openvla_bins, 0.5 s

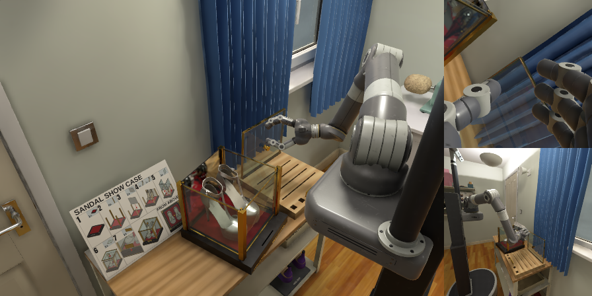R 211 -65 1468, -97 3 24, -1 -100 9, 40, tips 0 -33 176, 30 30 178, 0 30 178, -30 30 178. Base. Camera 1814, -4 -82 -57

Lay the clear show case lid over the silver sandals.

144 147 159 76 147 178 67 128 128 128 128 128 128 128 128 128 128 128 128 128 128 128
